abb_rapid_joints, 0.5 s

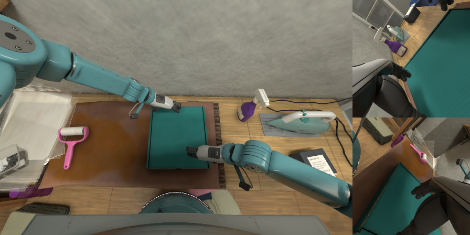R joints 29 49 -54 129 32 -48 -22, 382 -108 152, 15 -1 -99, 19 98 2, 96, tips 15 -13 123, 21 106 124, 4 106 126. L joints 114 13 -144 81 29 7 43, 595 50 140, 18 0 -98, -1 100 -1, 96, tips 16 12 123, 21 -105 124, 4 -107 125. Torso joints 13. Base. Head 0 65. Camera 284 0 726, 42 0 -91, 0 -100 0
T_ROB_R: MoveAbsJ [28.8,48.5,-53.5,128.6,32.4,-48.3,-21.5], vmax, fine, tool0;
T_ROB_R: g_MoveTo 96.0;
T_ROB_R: Set_thumb [14.9,-12.6,122.9];
T_ROB_R: Set_index [21.2,105.8,124.1];
T_ROB_R: Set_middle [4.1,106.4,125.6];
T_ROB_L: MoveAbsJ [114.2,13.2,-144.2,80.8,29.3,7.3,43.1], vmax, fine, tool0;
T_ROB_L: g_MoveTo 96.0;
T_ROB_L: Set_thumb [15.8,12.0,123.1];
T_ROB_L: Set_index [20.9,-105.2,124.4];
T_ROB_L: Set_middle [4.2,-106.9,125.4];
Set_torso [13.3];
Set_base [0.0,0.0,0.0];
Set_head [0.1,65.1];

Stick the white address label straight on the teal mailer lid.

T_ROB_R: MoveAbsJ [36.5,61.5,-56.0,128.9,51.4,-41.2,-39.1], vmax, fine, tool0;
T_ROB_R: Set_thumb [14.4,-11.9,123.3];
T_ROB_R: Set_index [21.2,106.1,124.6];
T_ROB_R: Set_middle [3.8,106.6,125.3];
T_ROB_L: MoveAbsJ [117.8,19.7,-146.8,90.2,11.2,11.8,62.6], vmax, fine, tool0;
T_ROB_L: g_MoveTo 95.6;
T_ROB_L: Set_thumb [15.7,12.2,123.4];
T_ROB_L: Set_index [21.0,-104.6,124.2];
T_ROB_L: Set_middle [4.3,-106.7,125.4];
Set_head [0.3,65.1];
